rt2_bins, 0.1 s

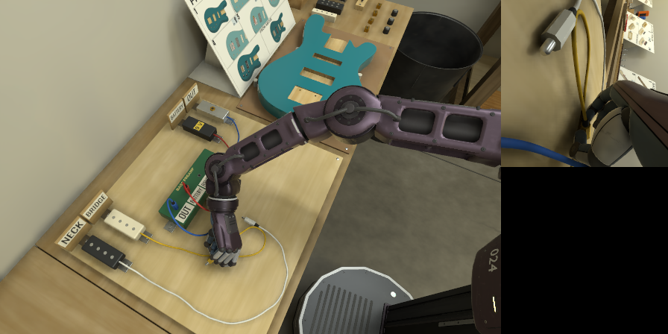R 541 78 3, 33 63 -71, -89 46 0, 5, tips 14 27 91, 15 52 92, 6 36 62, -8 34 54, -18 33 48. Base. Camera 414 196 656, 18 -48 -86, -93 -38 1

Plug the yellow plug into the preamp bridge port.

0 128 128 128 128 128 128 255 128 130 128 128 126 128 128 128 128 128 128 129 128 128 128 128 128 128
